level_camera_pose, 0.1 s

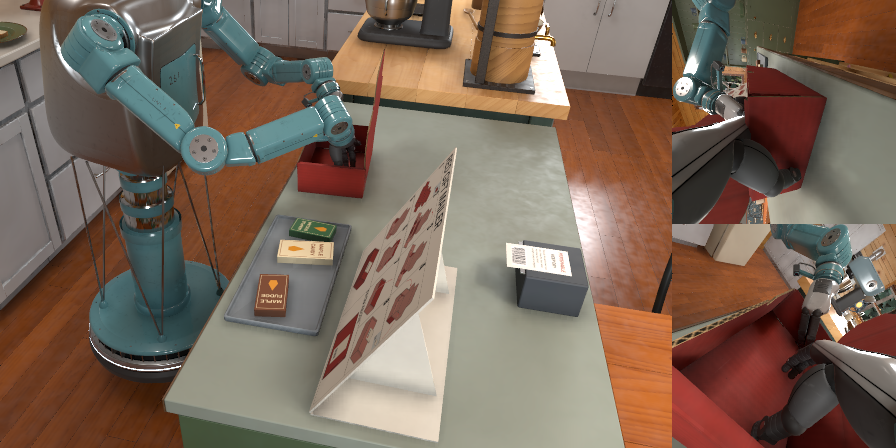R 52 722 1301, 18 98 -2, 16 -1 99, 78, tips 19 -1 124, 20 93 125, 4 92 125. L 77 711 1447, 67 73 -13, 14 4 99, 5, tips 19 -35 123, 20 -55 123, 4 -55 124. Base. Camera 739, 2 56 83, 100 -4 0
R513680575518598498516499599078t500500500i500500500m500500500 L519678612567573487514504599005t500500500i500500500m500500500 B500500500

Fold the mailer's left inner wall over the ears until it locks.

R513684575518598499515498599062t493510500i502499500m500499500 L520679612576563485515505599000t499485496i500503499m500504498
